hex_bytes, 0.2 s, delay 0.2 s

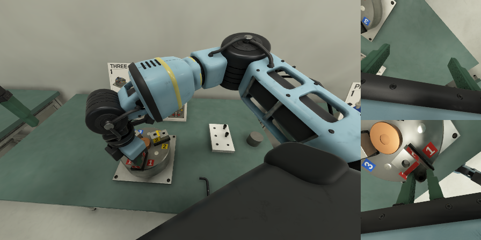R -147 370 181, 0 100 0, 82 0 -57, 22. L -401 202 167, 0 100 -1, -90 0 -44, 110. Base. Head -26 46. Camera 506, 0 72 70, 100 0 0

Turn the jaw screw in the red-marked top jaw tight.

7FA8047CF7FE800542D1D800800800800800800000800800800800800
